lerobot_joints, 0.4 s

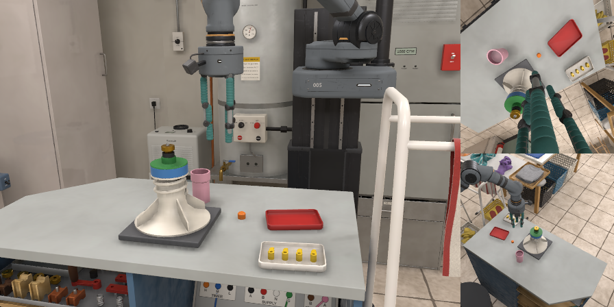R joints -30 75 42 86 -16 61 107, 494 -227 220, 1 -1 -100, -19 98 -1, 44. Torso joints 882. Camera 1385 13 436, -93 -23 -28, -24 97 -2
{"j1.pos": -29.6, "j2.pos": 75.2, "j3.pos": 41.7, "j4.pos": 86.0, "j5.pos": -16.3, "j6.pos": 60.6, "j7.pos": 106.8, "grip.pos": 34, "t1.pos": 881.7}

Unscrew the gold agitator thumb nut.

{"j1.pos": -18.1, "j2.pos": 64.7, "j3.pos": 46.0, "j4.pos": 70.1, "j5.pos": -21.3, "j6.pos": 75.4, "j7.pos": 131.6, "grip.pos": 34, "t1.pos": 881.7}
